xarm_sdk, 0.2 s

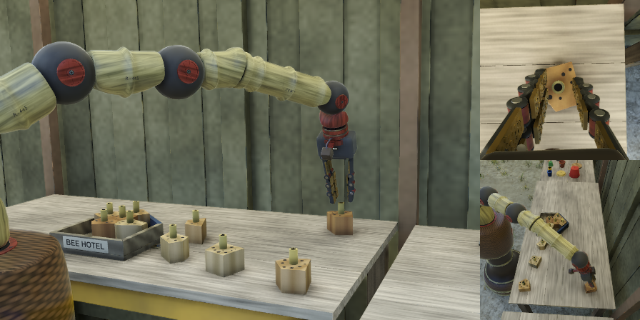R 722 -610 106, 35 -6 -93, -18 -98 -1, 32. Camera -735 -701 416, 96 24 -15, 24 -97 -3
arm.set_servo_cartesian([722.1, -610.0, 105.7, -179.6, -20.9, -10.8])
arm.set_gripper_position(204)

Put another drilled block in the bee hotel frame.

arm.set_servo_cartesian([722.8, -610.2, 87.9, -179.6, -20.6, -10.8])
